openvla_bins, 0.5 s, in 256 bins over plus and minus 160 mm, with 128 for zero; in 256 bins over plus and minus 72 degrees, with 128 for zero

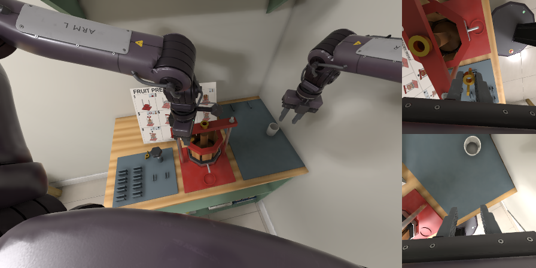R 351 -60 607, 0 58 82, 96 23 -16, 40. L -45 16 512, -1 58 82, -14 81 -57, 20. Base. Head 11 54. Camera 730, 0 -58 -82

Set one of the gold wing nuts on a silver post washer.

128 128 128 128 128 128 92 212 72 134 128 134 136 23 128 128 128 128 128
